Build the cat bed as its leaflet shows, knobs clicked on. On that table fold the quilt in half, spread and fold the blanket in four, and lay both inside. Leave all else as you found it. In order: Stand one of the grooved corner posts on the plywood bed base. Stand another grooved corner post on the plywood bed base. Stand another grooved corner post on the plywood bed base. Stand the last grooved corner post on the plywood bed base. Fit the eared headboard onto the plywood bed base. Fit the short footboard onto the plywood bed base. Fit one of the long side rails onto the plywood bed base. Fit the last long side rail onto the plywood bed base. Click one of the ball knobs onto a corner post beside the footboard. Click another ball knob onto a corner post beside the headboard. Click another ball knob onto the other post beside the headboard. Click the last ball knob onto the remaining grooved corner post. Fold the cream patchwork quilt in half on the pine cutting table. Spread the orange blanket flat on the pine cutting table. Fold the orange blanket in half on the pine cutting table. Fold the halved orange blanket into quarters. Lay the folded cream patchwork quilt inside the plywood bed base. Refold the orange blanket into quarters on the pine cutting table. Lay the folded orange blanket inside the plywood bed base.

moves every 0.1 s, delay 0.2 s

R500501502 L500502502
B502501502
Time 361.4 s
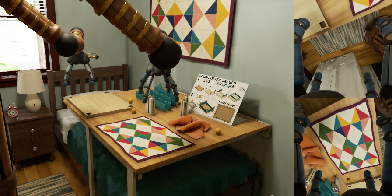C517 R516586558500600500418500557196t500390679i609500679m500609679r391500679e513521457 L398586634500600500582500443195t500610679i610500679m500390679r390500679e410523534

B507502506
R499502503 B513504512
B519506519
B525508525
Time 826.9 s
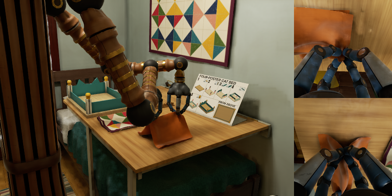C517 R506623571500600500518500598003t500495679i511502680m500517678r487497675e495580470 L549623600500600501518499598010t500512679i516498677m499482677r487499679e446561618

R503476499500499499500e532481505 L500476502
R506478499499496500500e534478504 L500478504499497500500
R509482498499494500500e536474503 L501481507499493500500
R511488497499491500500e537471499 L501488510499490500500
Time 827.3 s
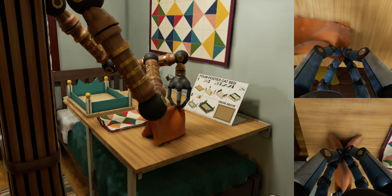C517 R508612570501600500516500599003t500495679i511502680m500517678r487497675e511570471 L550612601500600500517500599010t500512679i516498677m499482677r487499679e448559621

R514494497499488500500e536470497 L500494511500488499500
R516497497499487500500e535468496 L499498512500488499500
R516498497499488500500e533467496 L499499512499488499500
R516499497500488500500e531466497 L499499511499487499500
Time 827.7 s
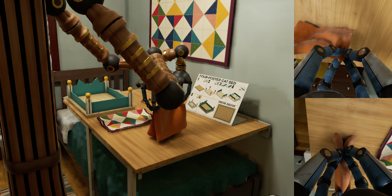C517 R513607569502600498503502600003t500495679i511502680m500517678r487497675e523561470 L550607604501600499503501600010t500512679i516498677m499482677r487498679e448558621

R516500498500488500500e528467497 L499499511500487499500
R517500498499488499500e520474498 L498500510500488499500
R517500498499487499500e513481499 L498500510499488499500
R517500499500487500500 L498500509499488499500
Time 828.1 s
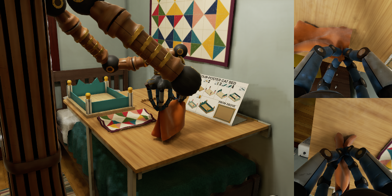C517 R522607568503600498482503598002t500495679i511502680m499517678r487497675e538544467 L551607610503600498482502598010t500512679i516499677m500482677r487498679e447559622

R518500499500488499500 L498500509500488499500
R518500500500488499500 L497501509500487499500
R518500500499488499500 L497501508500487499500
R518500501499488499500 L497500507500488499500
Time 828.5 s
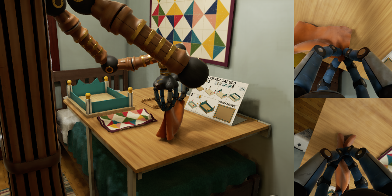C517 R530607567505600498463504593002t500495679i510502680m498517678r487497675e541539466 L551607614505600498464504593010t500512679i516499676m500482677r487498679e445560621

R518500502500488498500 L497500507500488499500
R518500502500488498500 L497500507500487499500
R518500502500488499500 L497500506500487499500
R519500503500488499500 L497500505500488499500
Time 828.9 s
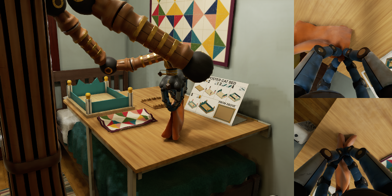C517 R539607568507600498446506584002t500495679i510502680m498516678r487496675e545533466 L550607618506600498447505584010t500512679i516499676m501482677r487498679e443562620

R519500504501487498500 L496501505500488499500
R519500504500487498500e504493502 L496500504500488498500
R518500504500488499500 L497500503500488498500
R518500505500488499500 L497501503501487499500
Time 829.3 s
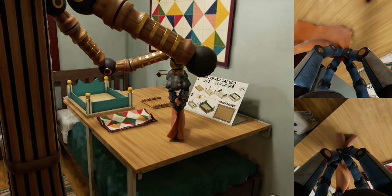C517 R548607569509600499431507572002t500495679i510503680m497516678r487496675e547529466 L549607620508600499431506573010t500512679i516500676m501482677r487498679e441564619

R518499505501488498500 L497501503501487499500
R518500506501488498500 L497500503500488499500
R518500506500488499500 L496500502500488499500
R518500507500488499500 L496500501500487499500t500474482
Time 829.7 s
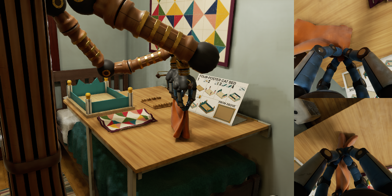C517 R557607571510599501419508558002t500495679i510503680m497516678r487496675e549526467 L549607622510599502419507558010t500512679i516500676m502482677r488497679e440566617

R518500508501488498500 L497500501501487499500
R517500508501488498500 L498500501501488499500
R517500508501488499500 L498501500501488499500
R516500507501489499500 L498500499500489499500r535503473
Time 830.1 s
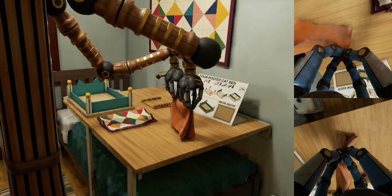C517 R565607574511599503409509542002t500495679i510503680m496516678r487496675e550522469 L548607622511599504409508542010t500512679i516500676m502482677r488497679e439567615

R514499506501490498500 L498500499500490499500
R509499505501493499500 L497500500501493499500
R505500504501495499500 L497501500501495499500
R502500502
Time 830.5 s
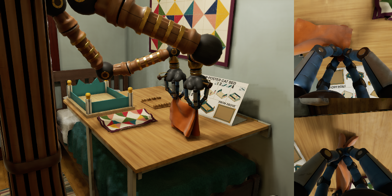C517 R573607577512599506404510526002t500495678i510503680m496516678r487496675e551520471 L548607622512599506404509527010t500512679i516500676m503482677r488497679e439568613

L499500500
hold
hold
hold
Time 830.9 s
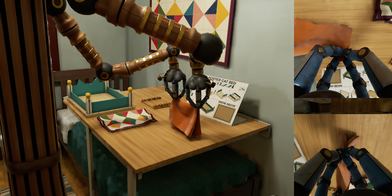C517 R574607578512599507403510523002t500495678i510503680m495516678r487496675e551520471 L548607622512599508403510524010t500512679i516500676m503482677r488497679e439568613

hold
hold
hold
R498499501
hold
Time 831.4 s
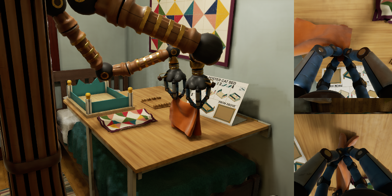C517 R574607578512599507403510523002t500495678i510503680m495516678r487496675e551520471 L548607622512599508403510524010t500512679i516500676m503482677r488497679e439568613

R498500500
hold
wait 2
R497502499 L496502499
R494505497500500499500e500500499 L493505497500499499500
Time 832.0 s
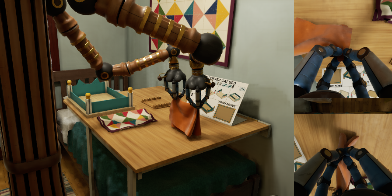C517 R574606578512599507403510523002t500495678i510503680m495516678r487496675e551520471 L548607622512599508403510524010t500512679i516500676m503482677r488497679e439568613

R491508494501500498500e500501495 L490508495501499498500
R489510492502500497500 L487510494501500497500
R487511490502500497500 L484511492502500497500
R484512489502500497500 L483511490502499497500
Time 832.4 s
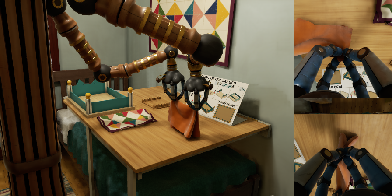C517 R571610576515599509404513524002t500495679i510503680m495516678r487496675e551521468 L544610620514599508404512524010t500512679i516500676m503482677r488497679e434573610

R483511488503500496500 L482511489503499496500
R482510488503499495500 L481510489503500495500
R481508488503500495500 L480508488503500495500
R480506488503500495500 L479507488504500495500
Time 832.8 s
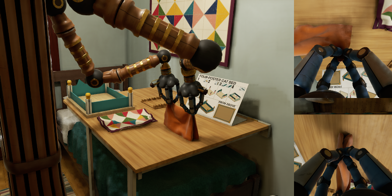C517 R564614571521597513404517524002t500495679i510503680m495516678r487496675e548526460 L537614616521597512404517524010t500512679i516500676m503482677r488497679e423580604

R480506488503500495500 L480507488504500495500
R480506488503500495500 L480506488503499495500
R480506488503500495500 L480506488503500495500
R480505488503500495500 L480506488504500495500
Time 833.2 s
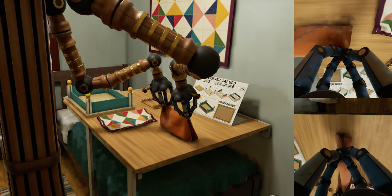C517 R556617566528594517406524525002t500495679i510503680m495516678r487496675e545530452 L528617611528594517406524525010t500512679i516500676m503482677r488497679e410586593

R480505487503500494500 L480505488504499494500
R479505488503500494500 L480505488504499494500
R481504490503500495500 L481504489504500495500
R484504491503500496500 L484504491504500496500
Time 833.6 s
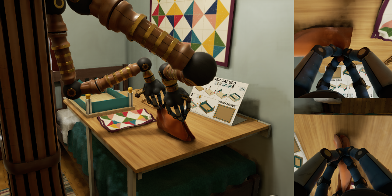C517 R547619561536591522408530526002t500495679i510503680m495516678r487496675e540535445 L520619606536591521408530526010t500512679i516500676m503482677r488497679e396590579

R488503493502500497500 L488504493503500497500
R492502496501500497500 L492503495502499498500
R495502498 L495502498
L497501500500500499500
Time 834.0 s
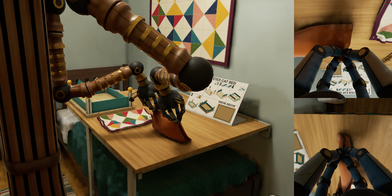C517 R543619558541588525410534527002t500495679i510503680m495516678r487496675e537537442 L515620602540588525410534527010t500512679i516500676m503482677r488497679e388590570

hold
hold
L499500500
hold
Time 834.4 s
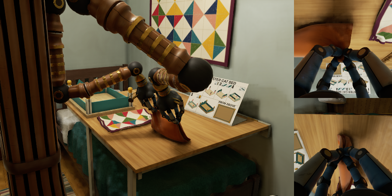C517 R542620558541588525410534527002t500495679i510503680m495516678r487496675e537537442 L515620602541588525410534527010t500512679i516500676m503482677r488497679e387590569

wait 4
R500500501 L500501501 B499500500
R501500502 L501501502 B497500500
R502500503 L502500503 B496500500
R503500503 L503500503 B494500500
R505500504 L505500504 B492500500
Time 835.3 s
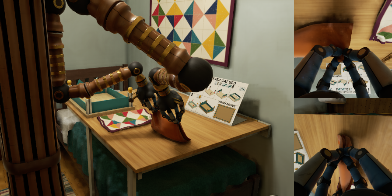C517 R542620558541588525410534527002t500495679i510503680m495516678r487496675e537537442 L515620602541588525410534527010t500512679i516500676m503482677r488497679e387590569

R506500505 L506500506 B490500500
R507500506 L507500506 B489500500
R509500507 L509500507 B488500500
R510500508 L510500508 B487500500
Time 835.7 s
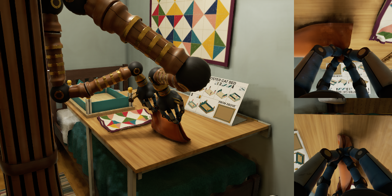C517 R542620558541588525410534527002t500495679i510503680m495516678r487496675e534537441 L515620602541588525410534527010t500512679i516500676m503482677r488497679e387590571

R511501508 L510501508 B486500500
R511500508 L511500508 B486500500
R511499508 L511500508 B485500500
R511500509 L512500509 B484500500
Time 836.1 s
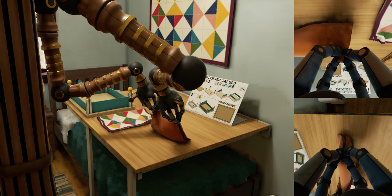C517 R543620558541588525410534527002t500495679i510503680m495516678r487496675e531536441 L515620603541588525410534527010t500512679i516500676m503482677r488497679e387590573

R512500509 L512500509 B484500500
R512500508 L511500509 B484500499
R512500508 L512500509e513495519 B484500499
R511500509 L512500508 B485500500
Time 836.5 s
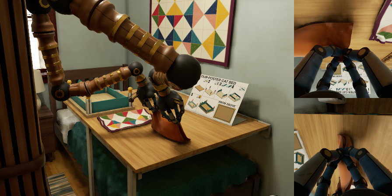C517 R543620558541588525410534527002t500495679i510503680m495516678r487496675e526534440 L515620603541588525410534527010t500512679i516500676m503482677r488497679e387589575

R511500509 L510500509 B485500500
R511500508 L510501508 B486500500
R510500506 L509500508 B487500500
R508500507 L509500507 B488500500
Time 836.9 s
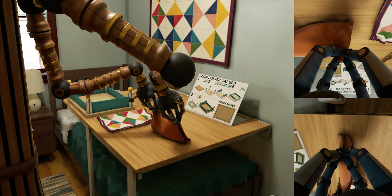C517 R543620558541588525410534528002t500495679i510503680m495516678r487496675e522533440 L515620602541588525410534527010t500512679i516500676m503482677r488497679e386587578

R508500506 L508500506 B489500500
R507500505 L506500505 B490500500
R505500504 L505500505 B492500500
R503500504 L504500504 B494500500
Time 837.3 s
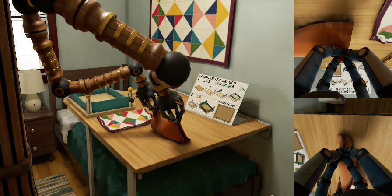C517 R543620558541588525410534527002t500495679i510503680m495516678r487496675e519533440 L515620602541588525410534527010t500512679i516500676m503482677r488497679e386586579

R502500503 L503500503 B495500500
R501500502 B496500500
R500500501 L499500501
hold
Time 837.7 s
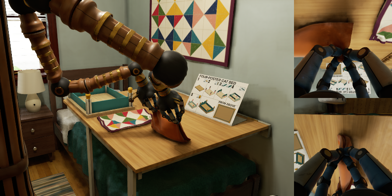C517 R542620558541588525410534527002t500495679i510503680m495516678r487496675e517532440 L515620602541588525410534527010t500512679i516500676m503482677r488497679e385585579

hold
L499501500
hold
hold
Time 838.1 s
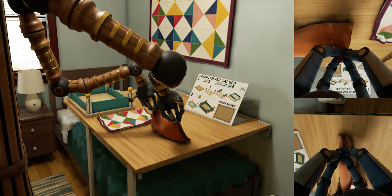C517 R542620558541588525410534528002t500495679i510503680m495516678r487496675e516532440 L515620602541588525410534527010t500512679i516500676m503482677r488497679e385585579

hold
hold
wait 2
Le504499499
hold
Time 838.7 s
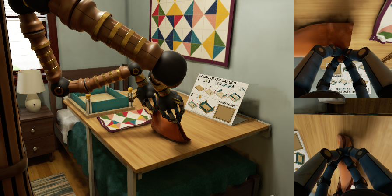C517 R542620558541588525410534528002t500495679i510503680m495516678r487496675e517532440 L515620602541588525410534527010t500512679i516500676m503482677r488497679e385585579

Le504500495
hold
R496502499 L496502499501500499500
R493504497501500498500 L493504498
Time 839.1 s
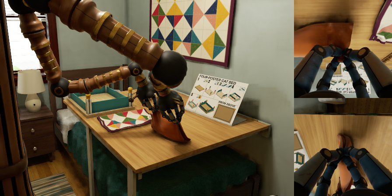C517 R542620558541588525410534527002t500495679i510503680m495516678r487496675e517532440 L515620602541588525410534527010t500512679i516500676m503482677r488497679e385585577

R489506495502500497500 L489507495501500498500
R486508493502500497500 L486509493502500496500
R484511490502500496500 L484511491503500496500
R482513489503500496500 L482512489503500496500
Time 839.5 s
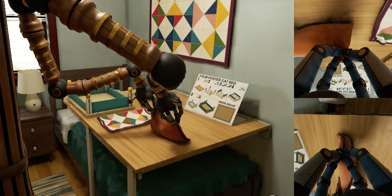C517 R539622556543586526411536528002t500495679i510503680m495516678r487496675e514535437 L512622601543586526411536528010t500512679i516500676m503482677r488497679e379587572

R482513490503500496500 L481513489503499495500
R482513490503500495500 L481514490503499495500
R481514489503500495500 L482514490504500495500
R482514489503500495500 L482515490504500495500
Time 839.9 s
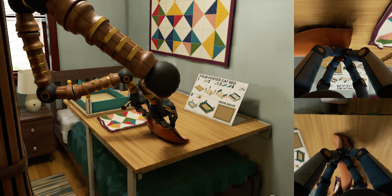C517 R533626552548583529413540529002t500495679i510503680m495516678r487496675e510540432 L506626597548583529413540529010t500512679i516500676m503482677r488497679e370589563

R482515490503500495500 L482515490504500495500
R482515490503500495500 L482515489504500495500
R482515489503500494500 L482515489503499494500
R482514489503500494500 L482515489503499494500
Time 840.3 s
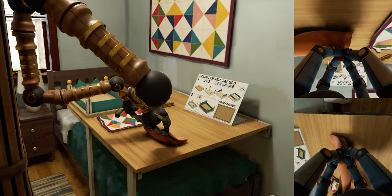C517 R525633547554577534416545531002t500494679i510503680m495516678r487496675e502548426 L498633592554577533417545532010t500512679i516500676m502482677r488497679e355590548

R482514490503500495500 L482515489504500495500
R483515489503501496500 L482515490503500496500
R482515490502500496500 L482515490503500496500
R483515490502500496500 L483515490503500496500m498532478e480495489
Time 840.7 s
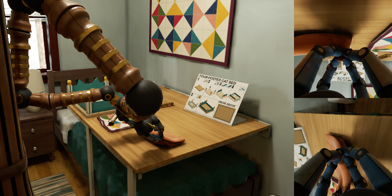C517 R517639543560571537420550534002t500494679i510503680m495516678r487496675e496553422 L490639587560571537420550534010t500512679i516500676m502482677r488497679e345588538

R485514491502500496500 L484514491502500496500e481496497
R486512492502500497500 L486511492502500496500e484497496
R489509494501500498500 L489509494e489497496
R492506496501500498500 L492507496501499498500e493498500
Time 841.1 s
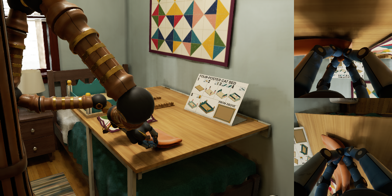C517 R511645539564566539423553535002t500494679i510503680m495516678r487496675e490557420 L483645583564566539423553536010t500512679i515500676m502482677r488497679e336586535

R495504498 L496504498
hold
L499501500
hold
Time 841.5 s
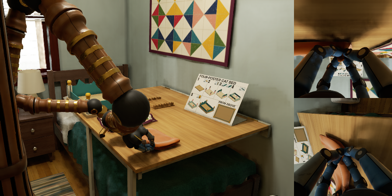C517 R508647537565564540424554536002t500494679i510503680m495516678r487496675e489558419 L481647582565564540424554536010t500512679i515500676m502482677r488497679e334585535

R499500500
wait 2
R500500500
hold
R499501500
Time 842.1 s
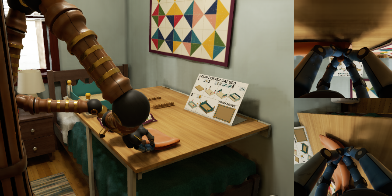C517 R508647537565564540424554536002t500494679i510503680m495516678r487496675e489558419 L481647582565564540424554536010t500512679i515500676m502482677r488497679e334585535

hold
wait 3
R498500500t500520485i466497474m505470480r524504483 L498500500t500478485i474500483m498529481r531503477
Rt500503493i488497489m505487490r509504493 Lt500493493i489500493m498514491r513503489
R498500499t500486500i511497497m505506499r490504501 L498501500t500512499i507500501m498495499r491503498
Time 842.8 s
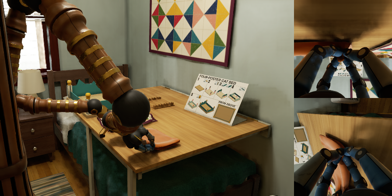C517 R508647537565564540424554536002t500494679i510503680m495516678r487496675e489558419 L481647582565564540424554536010t500512679i515500676m502482677r488497679e334585535

Rt500480502i519498500m504514502r484504504 L498501500t500517500i514500503m498488501r483502500
R498501499t500481502i522499501m503516503r482505505 L497501499t500516500i515499504m498486503r481500501
Rt500487501i514500502m501511503r488503504 Lr487500502
R498500500i505500501m500504501r496501501 Lt500502500i503500501m499497501r495500501
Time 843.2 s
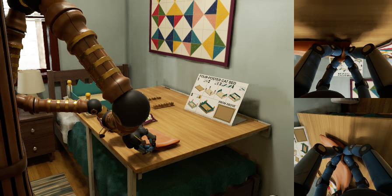C517 R508647536565564540424554536026t500478679i522500678m500524677r476499677e489558419 L481647581565564540424554536030t500525678i524500677m501476677r478500677e333585534

R498500500t500498500m499500500 L498500500r500500501
Ri499500500r501500500 Li496500499m500504499r503500499
Lt500495498i491500496m500509496r508500496
Rr501500500 Lt500494498i490500496m500510496r510500496
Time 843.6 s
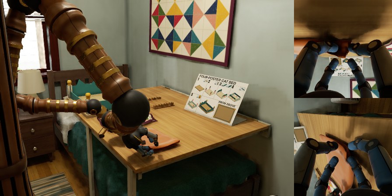C517 R508647536565564540424554536041t500470679i531500679m500531679r469500679e489558419 L480647581565564540424554536041t500530678i530500679m500470679r469500679e333585534

Li494500498m500506498r506500498
Lt500499500i499500500m500501500r501500500
Li501500501m500498501r498500501
Lt500502501i502500501m500497502r497500502
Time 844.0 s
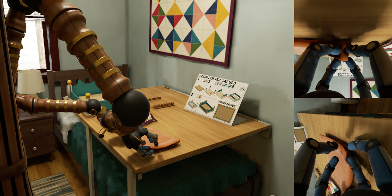C517 R508647536565564540424554536041t500470679i530500679m500530679r470500679e489558419 L480647581565564540424554536031t500526678i524500677m500476677r475500677e333585534

Li503500502m500497502r497500502
L499501500t500502501r497500502
Li502500501m500498501
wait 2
R495498498t500495500i505500500m500505500r495500500 L496498498t500502501i503500501m500497501r497500501
R491495496t500489500i511500500m500511500r489500500 L492495496t500508501i509500501m500491501r491500501e491499501
R487492493t500486500i514500500m500514500r486500500 L487492494t500515501i517500501m500484501r484500501
R485489492 L485489493500501501500t500515500i517500500m500483500r484500500
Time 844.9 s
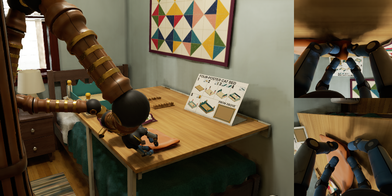C517 R506646536565564540424554536046t500467679i532500679m500532679r468500679e489558418 L479646581565564540424554536035t500528679i526500678m500474678r473500679e331584534

R487485496499501503500 L486487498500502503500i512500500
R491483500497503507500 L490484505500504506500
R496483503496505510500e502497499 L494484510499506510500t500501500
R498484506495505512500e502498501 L497484512498507512500
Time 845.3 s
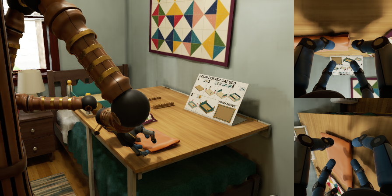C517 R501641533563567539423552536070t500455679i544500679m500545679r456500679e490556416 L473641579564566539423552538068t500544679i544500679m500457679r456500679e326583534

R499484507495505513500e505498505 L499483515498508513500
R499483507495505514500 L499483516498509514500
R499482508495505514500 L500482517498509514500
R499481508495505513500 L500481517498508513500
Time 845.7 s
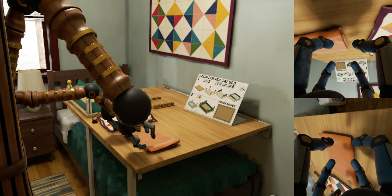C517 R500634535552580530417539540070t500455679i545500679m500545679r455500679e491555417 L472633584555578531420538546070t500545679i545500679m500455679r455500679e333586541

R500481508495506513500 L499481517498508513500
R500482508495505513500 L499481517498508514500
R499484508496504512500 L500483515498508513500
R500486507497504510500 L500486514499506511500
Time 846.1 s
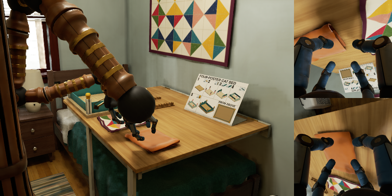C517 R500626538538590521414526544070t500455679i545500679m500545679r455500679e493556421 L472626590544587524420525555070t500545679i545500679m500455679r455500679e343589547

R499490505497503508500 L499490511499504508500
R499493503498502505500e500503509 L498493507499503506500
R499496501499501502500 L498496503
L499499501500501501500
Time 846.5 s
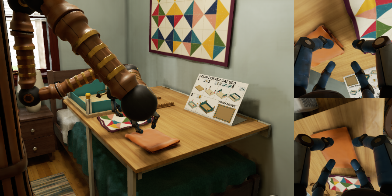C517 R500620540523596514413513548070t500455679i545500679m500545679r455500679e494557427 L472620596531593518423513563070t500545679i545500679m500455679r455500679e356590555

hold
hold
hold
hold
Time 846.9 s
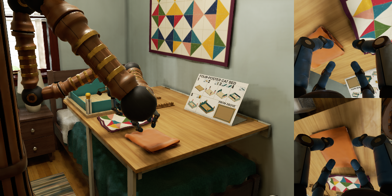C517 R500619540522597514413513548070t500455679i545500679m500545679r455500679e494557428 L472619597529594518424511564070t500545679i545500679m500455679r455500679e357590556

R499501501
R499502501 L499502500
hold
hold
hold
